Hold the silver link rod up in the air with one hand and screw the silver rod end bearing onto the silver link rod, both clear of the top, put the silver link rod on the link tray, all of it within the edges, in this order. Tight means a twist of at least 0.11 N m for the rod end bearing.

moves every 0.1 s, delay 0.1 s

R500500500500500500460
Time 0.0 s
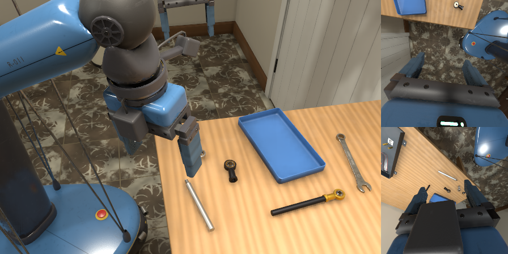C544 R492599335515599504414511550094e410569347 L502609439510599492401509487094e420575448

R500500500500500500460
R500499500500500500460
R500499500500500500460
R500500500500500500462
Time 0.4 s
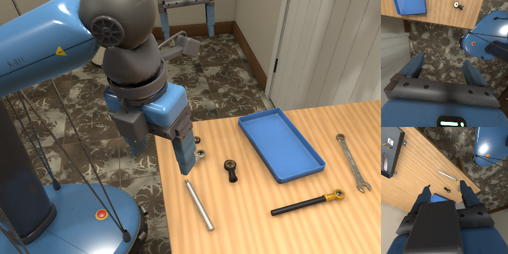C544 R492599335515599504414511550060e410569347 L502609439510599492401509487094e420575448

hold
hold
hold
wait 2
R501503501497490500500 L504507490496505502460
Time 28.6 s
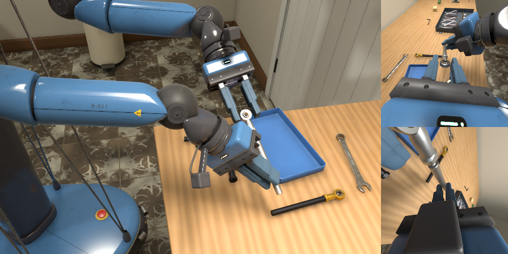C544 R541632350576563483561422483011e418578355 L530619377533544417407499463032e434588446

L499499500480474548500
L499499500481475548500
L500500500482477545468
L500500500489485528500
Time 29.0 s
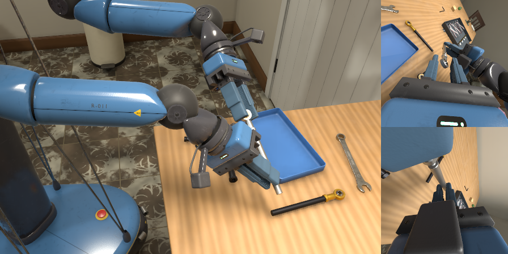C544 R541632350576563483561422483011e418578355 L530619377533544417453431445032e434588446

L500500500496495509500
L500499500499499501500
L500499501
hold
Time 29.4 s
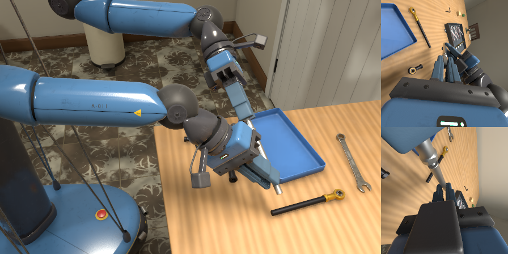C544 R541632350576563483561422483011e418578355 L530619377533544417462425445012e433588446

R499500500
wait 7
L499498500509511479500
L499498500517522458500
L499499500519525453500
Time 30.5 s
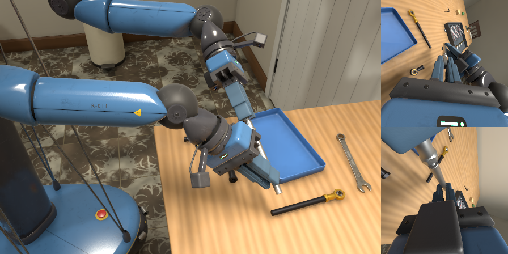C544 R540632350576563483561422483011e418578355 L530619377533545417440442445012e433588446

L500499501519525452500
L500499501519526452500
L500500501519526452500
L500499501519526451500
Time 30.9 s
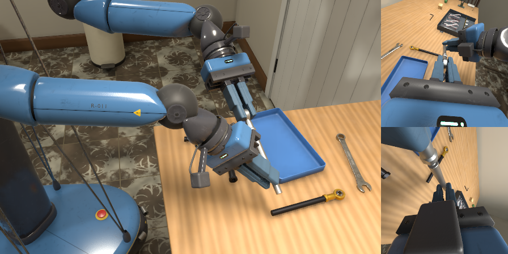C544 R540632350576563483561422483011e418578355 L530619377533544417406516471012e434588446

L500499501520526451500
L500499500520525452500
L500499500519525452500
L500499501519526452500
